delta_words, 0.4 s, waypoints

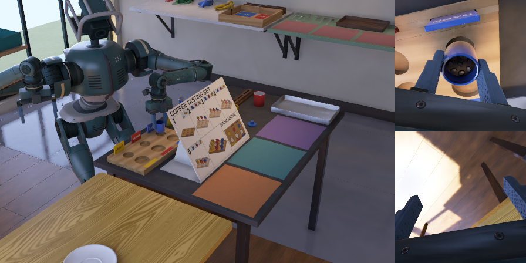R -614 794 1612, -1 100 0, 93 1 37, 110. L -168 938 1830, 0 100 0, 84 -1 54, 43. Base. Camera 1007, 0 47 88, 100 0 0

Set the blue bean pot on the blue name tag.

L right 1 down 11 tipaway 0 close 5 B500500500
